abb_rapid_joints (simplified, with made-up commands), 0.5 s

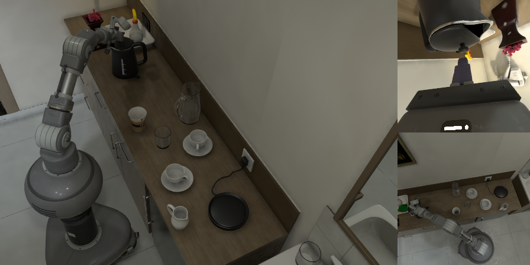R joints -2 47 6 74 6 4 -8, 808 82 257, 81 13 -57, -13 99 4, 0. Torso joints 78. Camera -773 -796 1530, 63 16 -76, 30 -95 6
MoveAbsJ [-1.6,47.4,5.7,73.9,5.9,3.8,-8.3], v10, fine, tool0;
g_MoveTo 0.0;
Set_torso [78.0];

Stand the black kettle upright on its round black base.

MoveAbsJ [31.5,62.5,46.4,72.8,-2.9,-1.1,-20.4], v400, fine, tool0;
g_MoveTo 69.6;
